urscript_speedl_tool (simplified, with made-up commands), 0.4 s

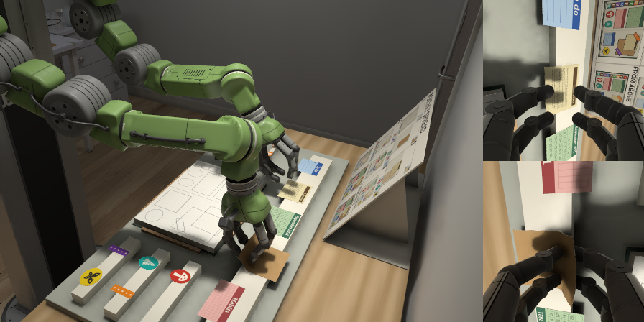R 49 604 617, 17 98 -8, -89 19 41, 3, tips 18 -7 147, 18 12 147, -18 12 147, -18 -11 146. L 137 571 864, 52 82 -24, 74 -57 -35, 22, tips 18 19 147, 18 -19 146, -18 -19 146, -18 19 146. Base. Camera 657, 2 53 85, 100 -5 0

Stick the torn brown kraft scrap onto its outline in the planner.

right: speedl(in_tool([-0.001, -0.002, -0.001, -0.09, -0.01, 0.00]), a=5)
right: rq_move(255)
right: set_thumb([0.000, 0.006, -0.002])
right: set_index([0.000, -0.003, -0.002])
right: set_middle([0.000, -0.002, -0.003])
right: set_ring([0.000, 0.013, -0.002])
left: speedl(in_tool([0.000, 0.000, 0.000, 0.00, 0.00, 0.00]), a=5)
left: rq_move(209)
left: set_thumb([0.000, 0.000, 0.000])
left: set_index([0.000, 0.000, 0.000])
left: set_middle([0.000, 0.000, 0.000])
left: set_ring([0.000, 0.000, 0.000])
set_base([0.000, 0.000, 0.000])
